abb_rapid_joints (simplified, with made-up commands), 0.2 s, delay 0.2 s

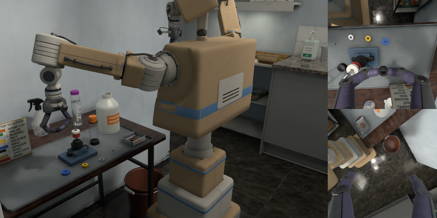R joints 160 22 -137 104 -64 56 -163, 355 -254 401, 0 0 -100, 79 -61 0, 126, tips 0 -74 146, 0 74 147. L joints 114 48 -121 92 -75 13 42, 414 399 168, 1 0 -100, 0 100 0, 14, tips 0 17 129, 0 -13 130. Torso joints 454. Base. Camera -536 884 645, 60 -72 -35, -76 -64 2
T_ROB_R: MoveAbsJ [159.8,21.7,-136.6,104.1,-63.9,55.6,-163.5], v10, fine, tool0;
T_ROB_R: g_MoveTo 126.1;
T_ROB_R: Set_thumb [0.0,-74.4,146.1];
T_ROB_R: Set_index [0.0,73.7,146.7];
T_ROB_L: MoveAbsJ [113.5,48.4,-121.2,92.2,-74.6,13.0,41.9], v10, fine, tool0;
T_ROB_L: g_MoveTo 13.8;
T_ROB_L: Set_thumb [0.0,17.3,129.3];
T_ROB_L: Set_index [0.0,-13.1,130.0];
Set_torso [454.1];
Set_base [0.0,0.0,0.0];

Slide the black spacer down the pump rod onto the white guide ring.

T_ROB_R: MoveAbsJ [159.8,21.8,-136.4,104.3,-63.8,55.3,-163.2], v10, fine, tool0;
T_ROB_R: Set_index [0.0,73.6,146.8];
T_ROB_L: MoveAbsJ [113.6,36.3,-118.4,91.4,-74.5,16.8,53.2], v300, fine, tool0;
T_ROB_L: g_MoveTo 0.5;
T_ROB_L: Set_thumb [0.0,12.2,128.2];
T_ROB_L: Set_index [0.0,-5.6,126.5];
Set_torso [455.2];
Set_base [0.1,0.0,0.0];
